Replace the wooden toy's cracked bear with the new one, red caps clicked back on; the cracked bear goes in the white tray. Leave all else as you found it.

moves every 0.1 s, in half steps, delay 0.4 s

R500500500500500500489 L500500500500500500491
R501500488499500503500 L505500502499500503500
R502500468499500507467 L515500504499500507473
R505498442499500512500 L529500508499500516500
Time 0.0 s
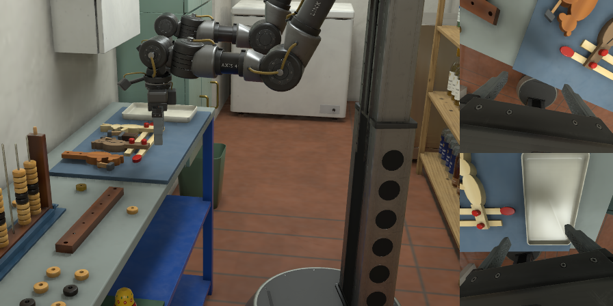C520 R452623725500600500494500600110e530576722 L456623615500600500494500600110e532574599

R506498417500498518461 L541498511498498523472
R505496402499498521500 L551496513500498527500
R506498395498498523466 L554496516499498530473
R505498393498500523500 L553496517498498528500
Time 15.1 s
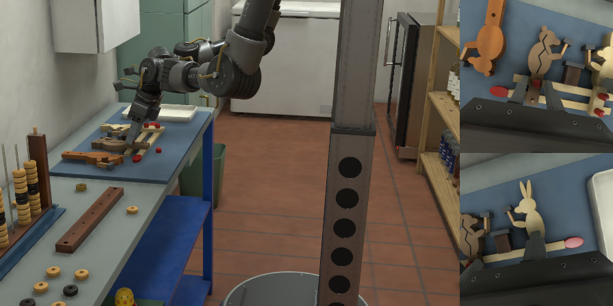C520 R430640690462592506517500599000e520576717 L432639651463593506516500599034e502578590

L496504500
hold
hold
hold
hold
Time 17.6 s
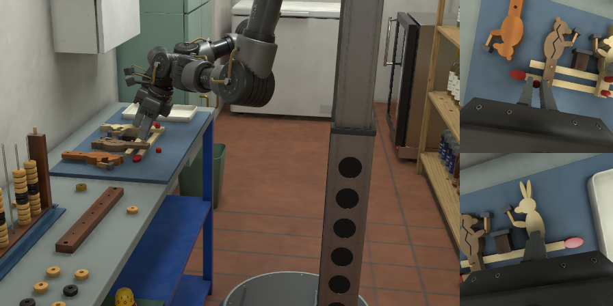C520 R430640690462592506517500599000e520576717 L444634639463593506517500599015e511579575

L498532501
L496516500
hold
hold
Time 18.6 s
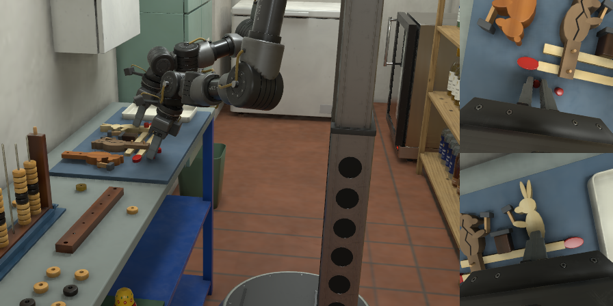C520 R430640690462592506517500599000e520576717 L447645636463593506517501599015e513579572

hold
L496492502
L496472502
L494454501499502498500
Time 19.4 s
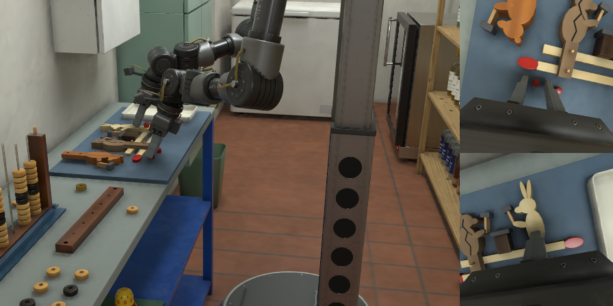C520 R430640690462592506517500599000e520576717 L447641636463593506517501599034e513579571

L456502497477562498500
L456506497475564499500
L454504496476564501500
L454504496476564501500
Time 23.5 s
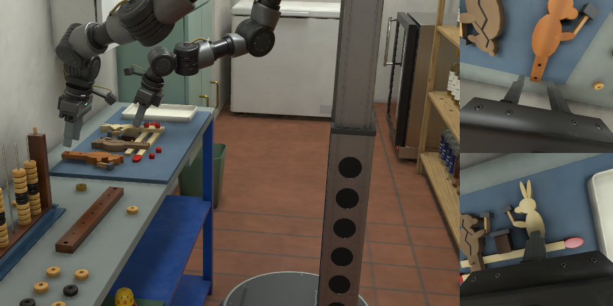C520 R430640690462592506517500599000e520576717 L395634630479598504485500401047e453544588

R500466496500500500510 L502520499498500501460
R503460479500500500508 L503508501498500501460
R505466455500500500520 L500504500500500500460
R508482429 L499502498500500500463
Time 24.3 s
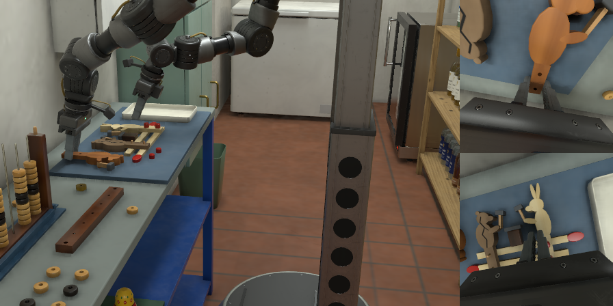C520 R431632684463593506516501599007e520576717 L394643630480598503484500401025e454545597

R503500479e484492508
Re486496522
R501500497500498500511e486496518
R506502466e482492495
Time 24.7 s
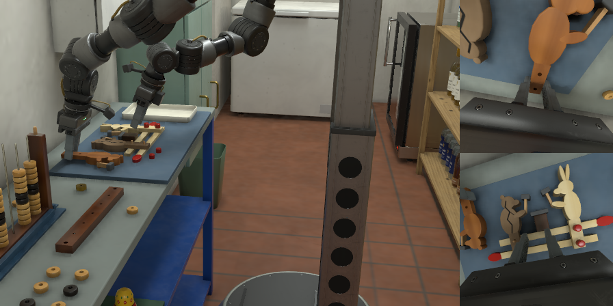C520 R434632664463593506516500599033e515574708 L394643630480598503484500401025e454545597

R510502439e481488469
R507500450e485488474
R501500479e488492495
R501502497497500499504e490496507
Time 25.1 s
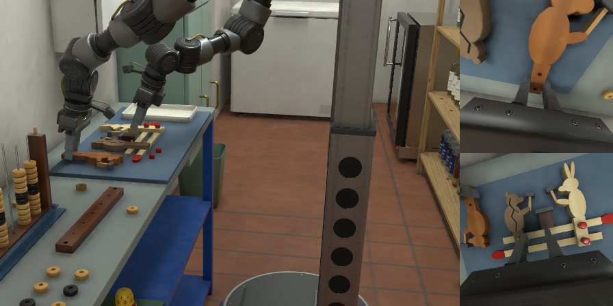C520 R434632662462592506516500599036e512572711 L394643630480598502484499401025e454545597

R504500489
R503500479
R503500479
hold
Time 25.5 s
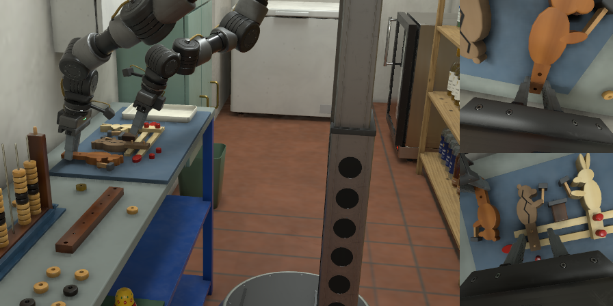C520 R435632654463593506516500599048e508570707 L394643630480598503485500401025e454545597

hold
hold
hold
hold
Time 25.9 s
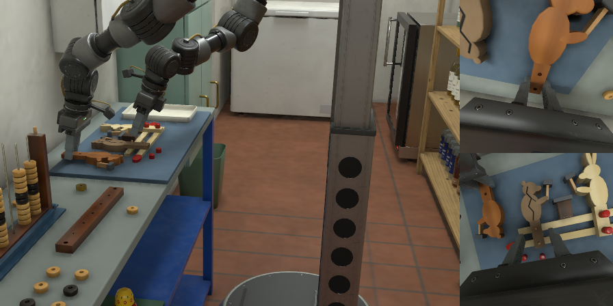C520 R436632650463593505516501599048e507569705 L394643630480598503484500401025e454545597

hold
Re491496504
hold
R500510500e487494504 L501490502
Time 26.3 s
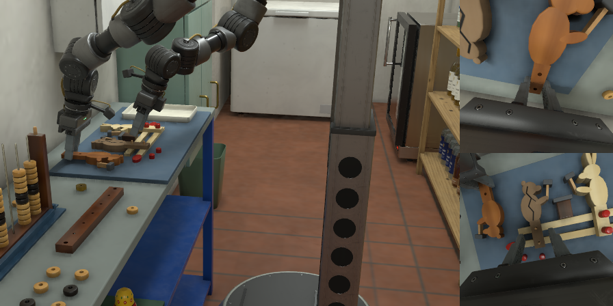C520 R436632651463593505516501599048e507569705 L394643630480598503484499401025e454545597

R502524499502500499500 L501470502
R500534500 L499456498
R503540496 L499454498
R502538499 L499466498
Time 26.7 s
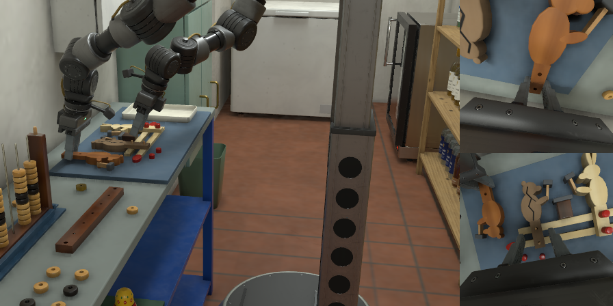C520 R436633651463593505516501599048e506569706 L394643631480598503484499401025e454545596

R502526499 L500484500
R500514500 L501496502
hold
hold
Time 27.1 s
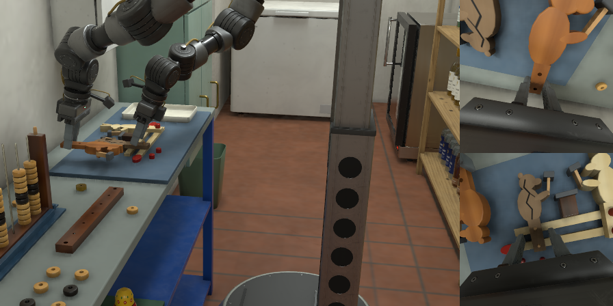C520 R436641650463593506516499599048e505568704 L394634630479598503484500401025e452543589

R502500499500500500460
R501500502500500500460
R501500502500500500460
R500500500500500500468
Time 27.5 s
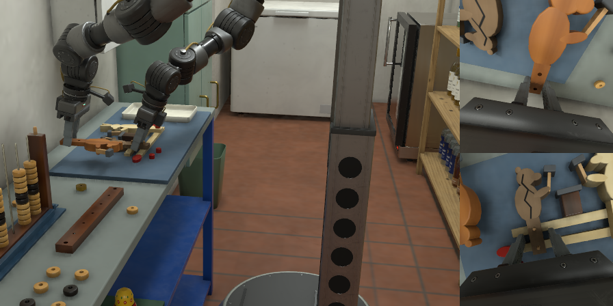C520 R436643650463593506516500599048e504567703 L394634630480598503484499401025e452543589

hold
hold
hold
hold
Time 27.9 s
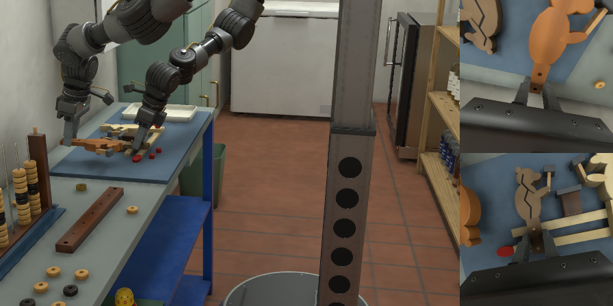C520 R436643651463593506516500599025e505567703 L394634630479598503484499401025e452543589

hold
hold
L504496500
hold
L504498500
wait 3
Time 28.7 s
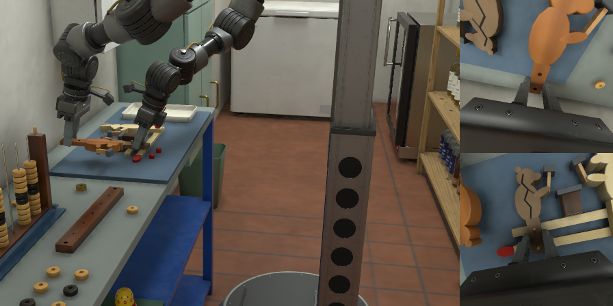C520 R436643650463593506516500599025e504567703 L394634630479598503484499401025e452543589

R501492502
R501482502 L500498500
R500476500 L500498500
R500476500
R500468500
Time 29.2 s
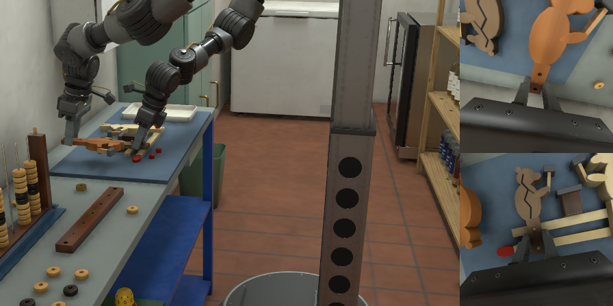C520 R436643650463593506516500599025e504567703 L395633630479598503484499401025e452544588

R499460503
R496460515
R493466530
R492480537
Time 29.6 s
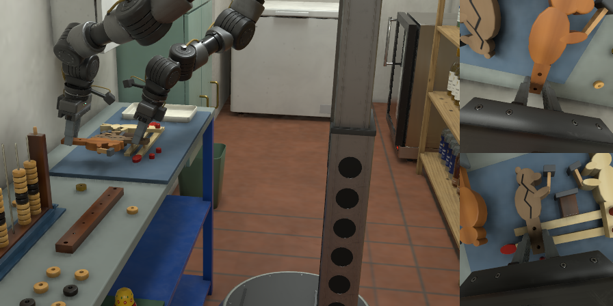C520 R436638651463593506516500599025e505568705 L394633630480598503484499401025e452543588

R492494537e498502528
R495500522
hold
hold
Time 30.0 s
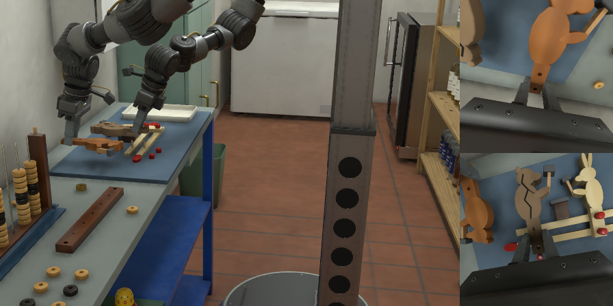C520 R435631653463593506516500599025e506569709 L394633630480598503484500401025e452543588

hold
hold
R505500520 L505500502502488499500
R513500540 L511500504505474496500
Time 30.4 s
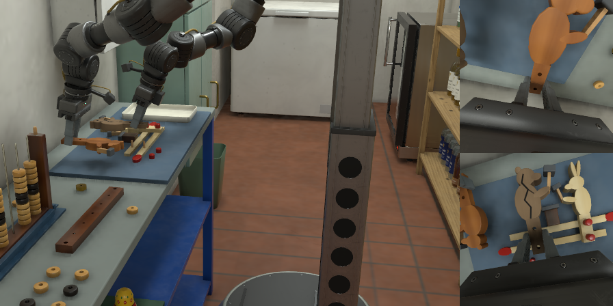C520 R434630659463593506516500599025e506569713 L394633630480598503484499401025e452544588

R522502567 L518498505505458493500
R526502585 L521496507505446493500
R530502599 L527498509506438490500
R531502600 L529498508508434489500
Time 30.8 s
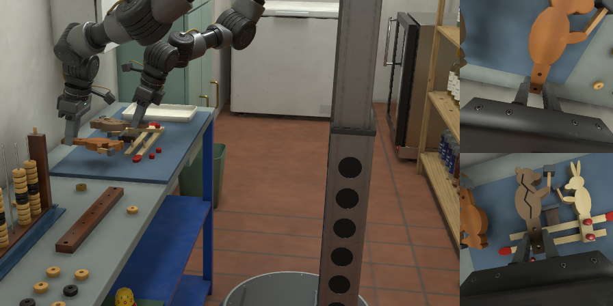C520 R434630660463593506516500599025e506570714 L395633630480598503488500401025e453544588

R532502602 L528498507508432489500
R532502602 L529500508506434490500
R532502602 L527498509506434490500
R530502603 L529498508505432491500e521524512
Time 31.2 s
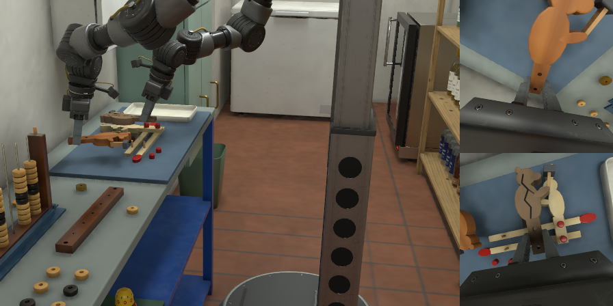C520 R440630676463593506516500599025e516574726 L399633632484599501524505403025e455546590

R529502601e560502542 L527498509503432492500e523524515
R531502600e558498536 L529500508500434491500
R530502599 L528498507500432491500
R528502589 L529498508498432492500
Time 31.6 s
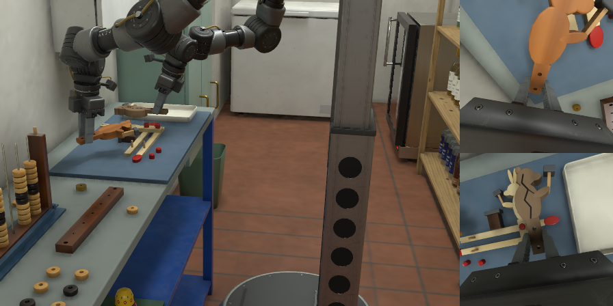C520 R447631701463593506516500599025e533577741 L405633633492600500572506431025e459551592

R519500566 L526498507498434492500
R514500547 L527498509498434492500
R507500523 L526498507498432492500
L529500508496432493500
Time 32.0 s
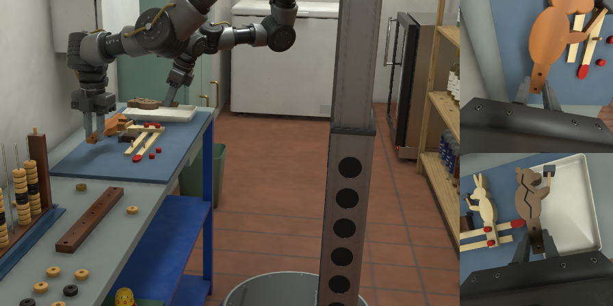C520 R453631719463593506516500599025e543577746 L411632635498600499595502468025e462554595

L527498509495434494500
L529498508492434493500
L526498507490434494500
L528498507490432494500
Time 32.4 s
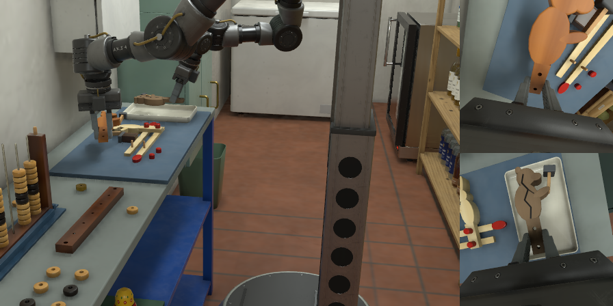C520 R456631730463593506516500599025e548577747 L416632637505600498598496518025e467558600

L528498507488432495500
L527498509488434495500
L527498509490438494500
L524498508490442494500
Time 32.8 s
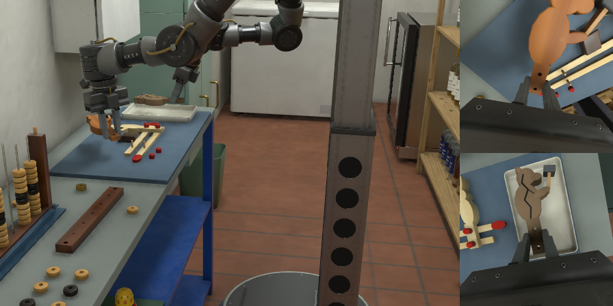C520 R456631730463593506516500599025e548576747 L422632638511599497578494562025e473562605

L519498506493456495500
L511498504495472498500
L505500502498486501500
hold
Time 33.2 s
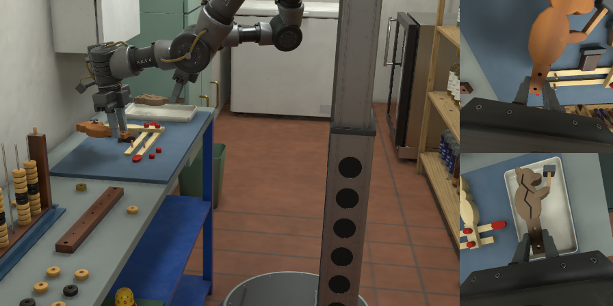C520 R456631730463593506516500599025e548576747 L427631640517598496539497592025e480565611

hold
hold
R500516500 L513506514
R500532500 L527514527
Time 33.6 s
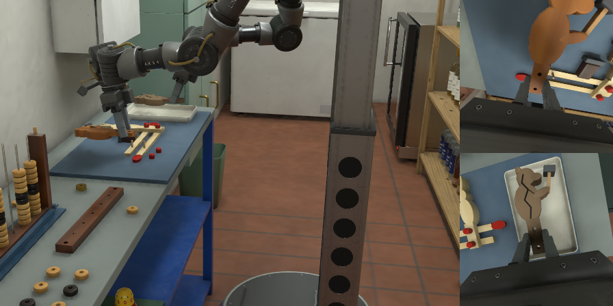C520 R456631730463593506516500599025e548576747 L430631641520598497516500599025e484567613

R501540502 L537520535
R501540502 L537520535
R500532500 L527518529
R500520500 L517516516
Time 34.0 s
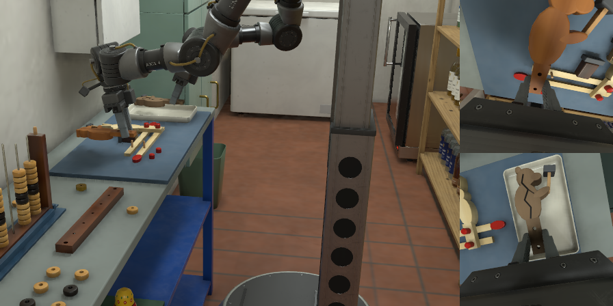C520 R456634730463593506516500599025e548576748 L432632643520598497516500599025e484567613

R500510500 L507510505
hold
R502500499500498500500
hold
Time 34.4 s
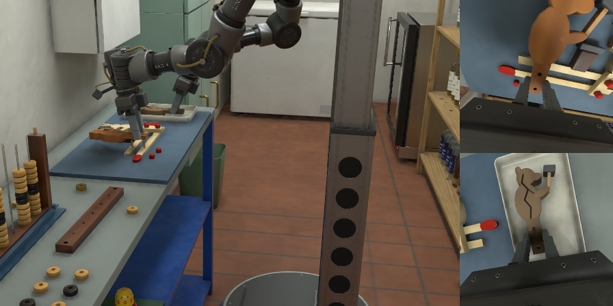C520 R456641730463593506516500599025e547575752 L438636649520598497516500599025e488569614

hold
L498500501
L498504501
L500508500
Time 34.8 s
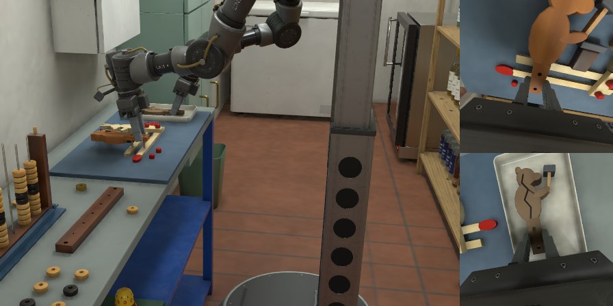C520 R456642730463593506515500599025e547575752 L439637650520598497516500599025e489569614

L500510500
L500510500
L500510500
L500510500
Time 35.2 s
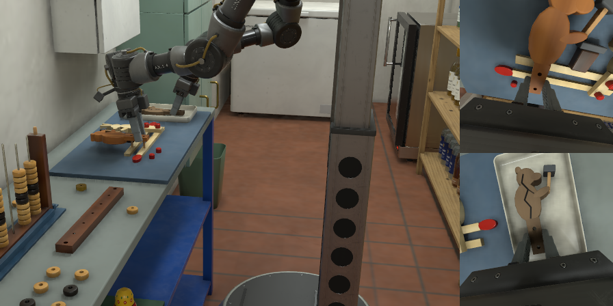C520 R456642730463593506515500599025e547575752 L439638650520598497516500599025e488569614

L500510500
L500510500
L500508500
L500508500
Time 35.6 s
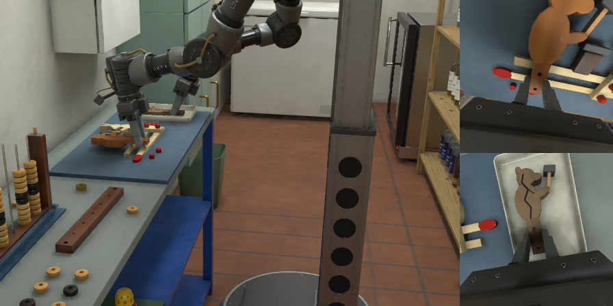C520 R456642730463593506515500599025e547575752 L439640650520598497516500599025e487569613

L500510500
L500508500
hold
hold
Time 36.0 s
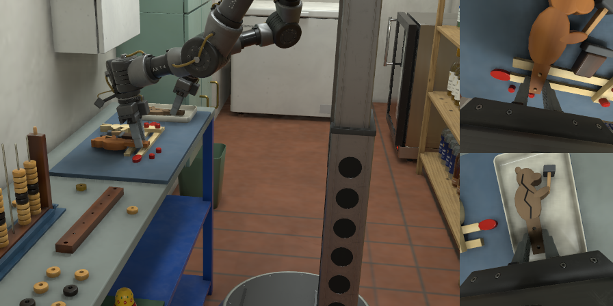C520 R456642730463593506515500599025e547575752 L439642650520598497516500599025e486569612

hold
R500500500500500500523 L500500500500500500523
hold
hold
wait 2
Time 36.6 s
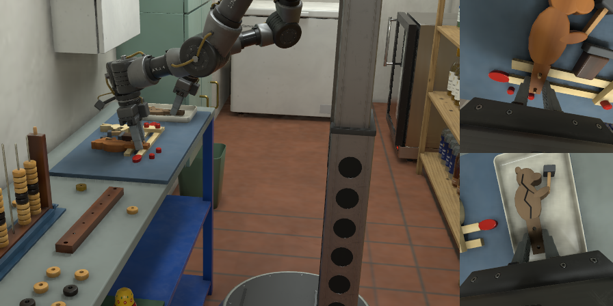C520 R456642730463593506515500599025e547575752 L439643650520598497516500599025e485568612

R500500500
hold
hold
hold
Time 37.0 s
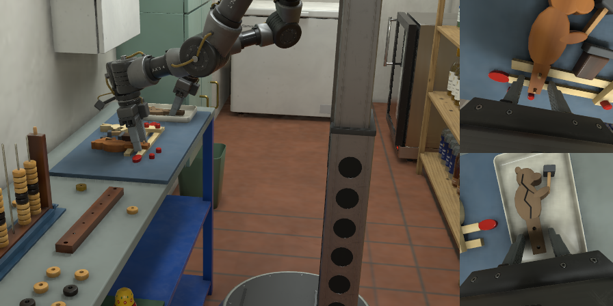C520 R456642730463593506515500599048e547575752 L439643650520598497516500599048e485568612

hold
R500490500 L500490500
R500474500 L500472500
R500472500 L500468500e505500511
R501484502 L502482499e485492505
R500496500 Le468484498
Le462480494
Le458478492
